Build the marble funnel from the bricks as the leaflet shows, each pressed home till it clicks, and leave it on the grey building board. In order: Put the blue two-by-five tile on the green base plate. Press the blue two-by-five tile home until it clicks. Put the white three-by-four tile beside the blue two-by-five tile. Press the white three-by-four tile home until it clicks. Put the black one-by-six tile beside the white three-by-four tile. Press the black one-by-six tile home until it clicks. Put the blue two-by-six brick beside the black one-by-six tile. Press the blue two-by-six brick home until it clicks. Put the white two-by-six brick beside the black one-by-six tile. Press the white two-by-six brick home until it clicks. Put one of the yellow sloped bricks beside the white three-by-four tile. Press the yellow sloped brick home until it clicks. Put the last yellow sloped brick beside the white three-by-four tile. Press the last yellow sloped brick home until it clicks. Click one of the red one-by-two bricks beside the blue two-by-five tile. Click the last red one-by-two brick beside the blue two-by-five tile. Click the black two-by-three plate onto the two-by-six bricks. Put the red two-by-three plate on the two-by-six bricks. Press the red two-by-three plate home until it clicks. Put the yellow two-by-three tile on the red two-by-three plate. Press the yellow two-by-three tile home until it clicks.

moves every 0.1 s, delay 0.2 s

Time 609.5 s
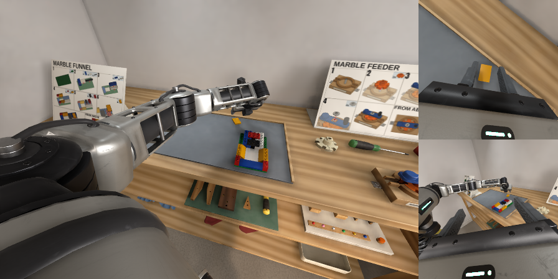C540 R592526255440510579580499560110e597579179 L532596412486573566598500521044e479549337 E543540

hold
L500501500
hold
hold
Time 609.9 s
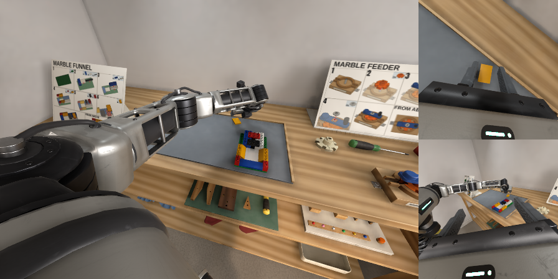C540 R592526255440510579580499560110e597579179 L532597413486573567598500521044e480550337 E543540

hold
L500508499
L499516499
L500518500
L500514500
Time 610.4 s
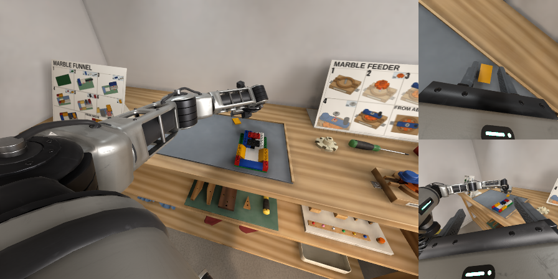C540 R592526255440510579580499560110e597579179 L532601412486573567598500521044e480551336 E543540

L500509499
hold
hold
L500499500500500500477
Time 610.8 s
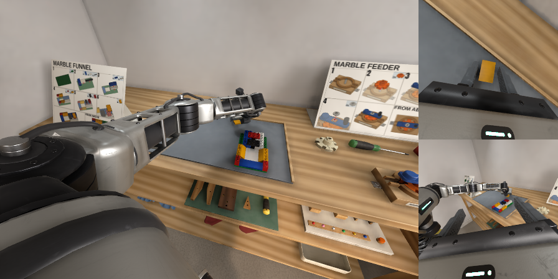C540 R592526255440510579580499560110e597579179 L532605412486573567598500521044e481553336 E543540

hold
hold
hold
hold
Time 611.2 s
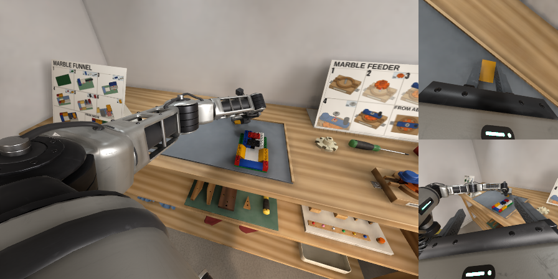C540 R592526255440510579580499560110e597579179 L532605412486573567598500521031e481553336 E543540

hold
L500489500
L500477500
L501469498500504500500
L504469494499510500500
L507478488500522500500e466489510
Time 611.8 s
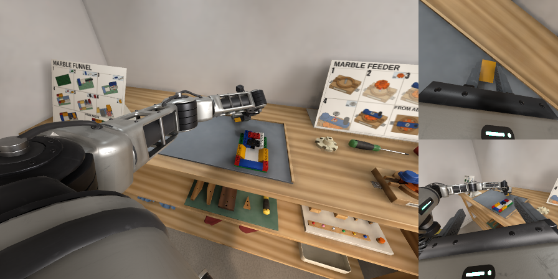C540 R592526255440510579580499560110e597579179 L532598412486573567598500520031e478549337 E543540

L511491482500534500500
L512499478500541500500
L513501476499543500500
L513502474499543500500
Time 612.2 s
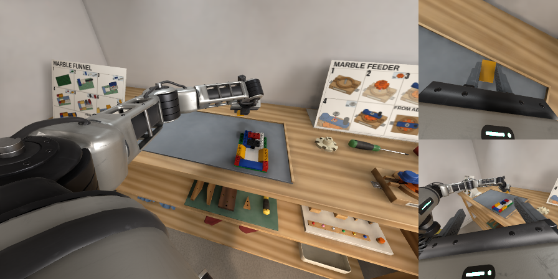C540 R592526255440510579580499560110e597579179 L536591406512573567598500482031e460547340 E543540

L513501473500542500500
L512500473500541499500
L511500473499540499500
L510500474500539500500
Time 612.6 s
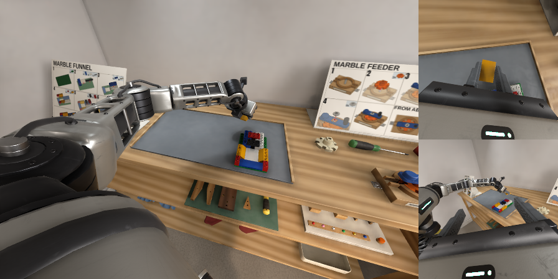C540 R592526255440510579580499560110e597579179 L541591393552573544564501423031e447546340 E543540

L508500474500538500500
L507501472500539500500
L507501471500541499500
L506501475500535499500
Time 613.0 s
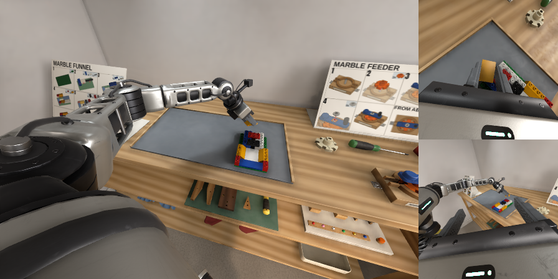C540 R592526255440510579580499560110e597579179 L545591382567574508512500401031e447547339 E543540

L504503482500525499500
L502505490500514500500
L500506496
L500505500
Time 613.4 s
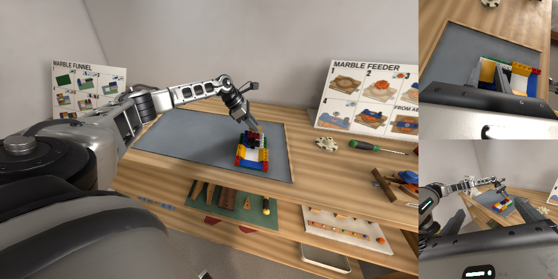C540 R592526255440510579580499560110e597579179 L546592374566573483475500403031e453550339 E543540

L500503501
L500502500
hold
hold
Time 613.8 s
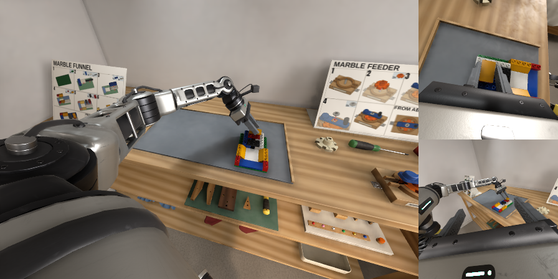C540 R592526255440510579580499560110e597579179 L547593374566573482473500404031e454550339 E543540

hold
L500502500
L499505500
L499505500
L500504500
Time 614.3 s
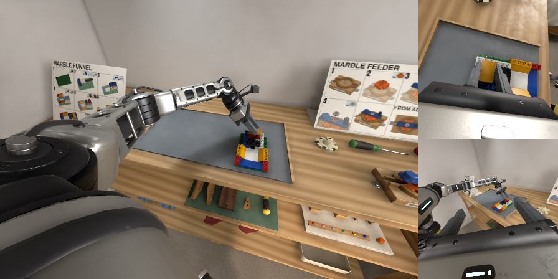C540 R592526255440510579580499560110e597579179 L546595374566573482473500404031e453551339 E543540

L500504500
L500504500
L499503500
L498502500
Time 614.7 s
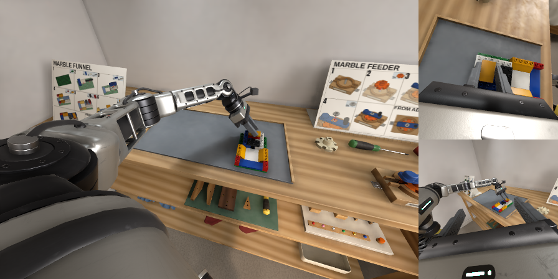C540 R592526255440510579580499560110e597579179 L546596374566573482473500404031e453551339 E543540

L499502499500500501500
L499502498
L500502498
L502502499
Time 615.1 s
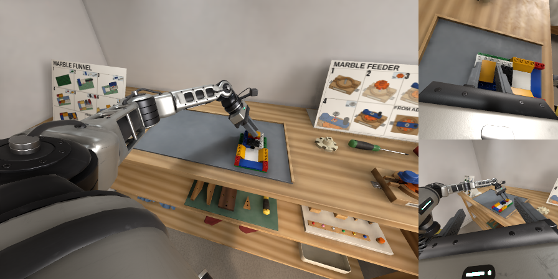C540 R592526255440510579580499560110e597579179 L546596374566573482474501404031e453551339 E543540

L502502500
L501502501
L500502502
hold
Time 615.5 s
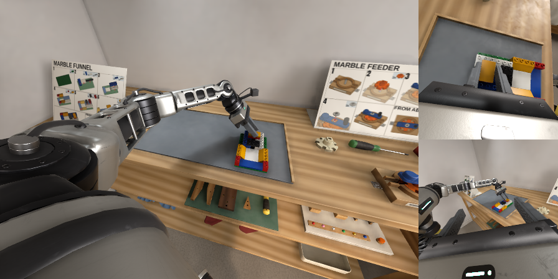C540 R592526255440510579580499560110e597579180 L546596374566573482473500404031e454551339 E543540

L500502501
L500501500500500500510
L500501500500500500506
hold
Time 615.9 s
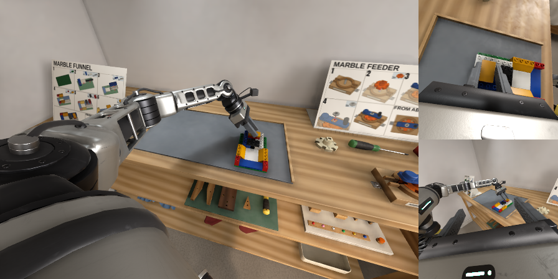C540 R592526255440510579580499560110e597579179 L546596374566573482473500404035e454551339 E543540

L500495500
L500491500
L501492500
L501496499
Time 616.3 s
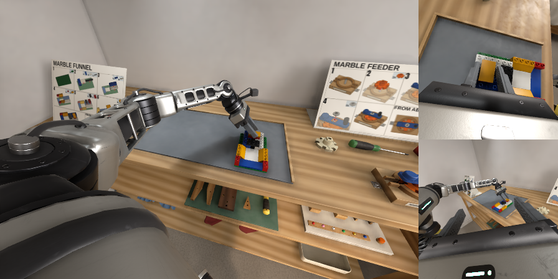C540 R592526255440510579580499560110e597579179 L546595374566573482473500404037e453551339 E543540

L501498499
L500499500
hold
L500500500500500500463
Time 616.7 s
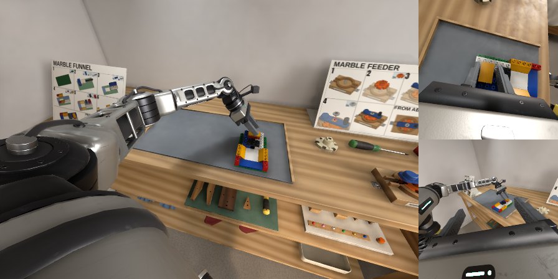C540 R592526255440510579580499560110e597579179 L546594374566573482473500404037e454550339 E543540

hold
hold
hold
hold
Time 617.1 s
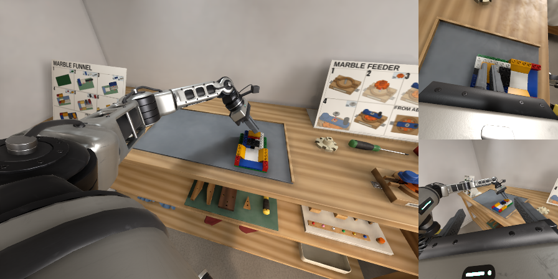C540 R592526255440510579580499560110e597579179 L546594373566573482473500404000e453550339 E543540

L500502500
L500505500
L500506500
L500506500
L500507500
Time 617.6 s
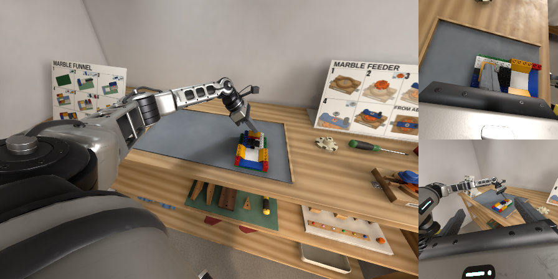C540 R592526255440510579580499560110e597579179 L546595373566573482473500404000e454551339 E543540

L499511499500500502500
L499514499500500503500
L498518498500500504500
L497519498
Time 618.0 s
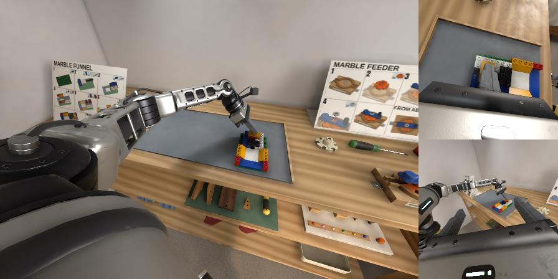C540 R592526255440510579580498560110e597580180 L547595374566573482473500404000e454551339 E543540

L497521498499501504500
hold
hold
hold
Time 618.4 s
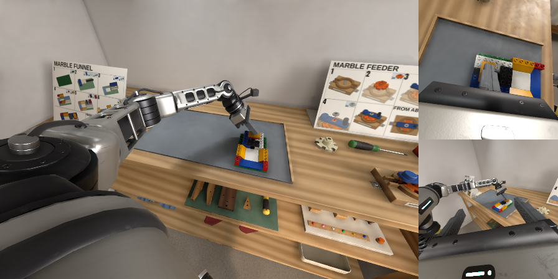C540 R592526255440509579580498560110e597580180 L547596374566573482473500404000e455552340 E543540

L498509499500500502500
L500497500500500501500
L500486499500500500500
L498475497500498500530
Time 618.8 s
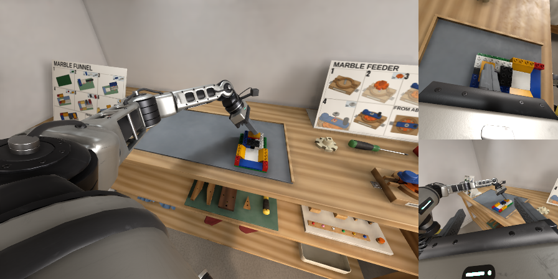C540 R592526255440510579580499560110e597579179 L546596373565573482473500404000e453551339 E543540

L493469490500489502500
L488465483500478504540
L484463477500472504536
L482464474499470504540
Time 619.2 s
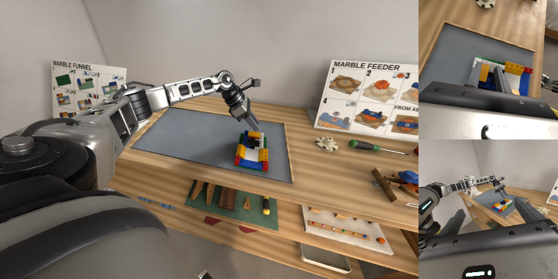C540 R592526255440510579580499560110e597579179 L544583369566575493489500401055e444545339 E543540

L482466473498470504532
L483467475498471503516
L486475481499478502500
L491484488499485502500
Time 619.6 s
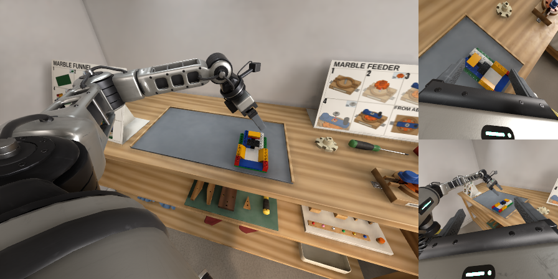C540 R592526255440510579580499560110e597579180 L535566357558578523537500407110e433537337 E543540

L496492494499492502500
L499497497
hold
hold
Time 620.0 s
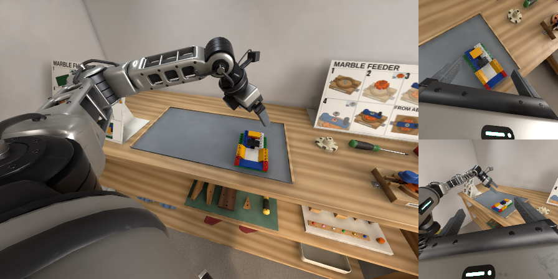C540 R592526255440510579580499560110e597579179 L533563355554580528546500411110e433535337 E543540

hold
hold
hold
hold
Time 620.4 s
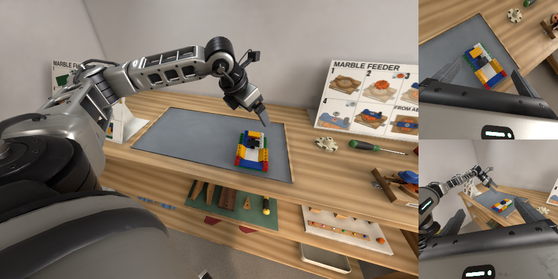C540 R592526255440510579580499560110e597579179 L533563355554580528546500411110e433535337 E543540

hold
hold
hold
hold
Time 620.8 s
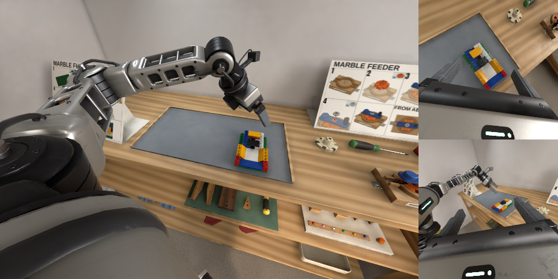C540 R592526255440510579580499560110e597579179 L533563355554580528546500411110e433535337 E543540

done
